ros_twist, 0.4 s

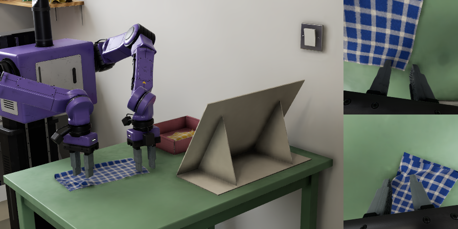R 498 -211 48, 0 0 -100, -96 -27 0, 35. L 564 -15 24, 3 -2 -100, 31 95 0, 36. Base. Camera 1769 -1172 685, -66 70 -28, 74 68 -3

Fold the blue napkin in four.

right_twist: {linear: {x: 0.002, y: 0.008, z: -0.018}, angular: {x: 0.00, y: 0.00, z: -0.71}}
right_gripper: {position: 0.035}
left_twist: {linear: {x: -0.001, y: -0.001, z: -0.009}, angular: {x: 0.00, y: 0.00, z: 0.01}}
left_gripper: {position: 0.036}
cmd_vel: {linear: {x: 0.000, y: 0.000}, angular: {z: 0.000}}
